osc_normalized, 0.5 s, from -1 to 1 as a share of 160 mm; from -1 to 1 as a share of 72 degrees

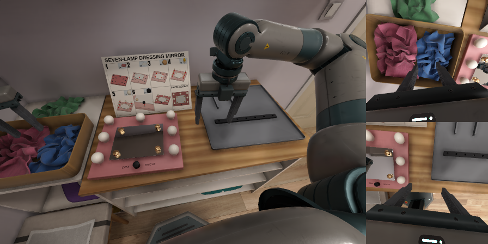R 402 -231 206, 1 0 -100, -28 -96 -1, 100. L 611 412 156, 0 0 -100, 12 -99 0, 60. Base. Head -19 49. Camera 128 -25 569, 62 -21 -76, -33 -95 0

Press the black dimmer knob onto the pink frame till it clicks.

[0.001, -0.003, 0.000, 0.000, 0.000, 0.000, -0.57, 0.000, 0.000, 0.000, 0.000, 0.000, 0.000, 0.06, 0.000, 0.000, 0.000, 0.000, 0.000]
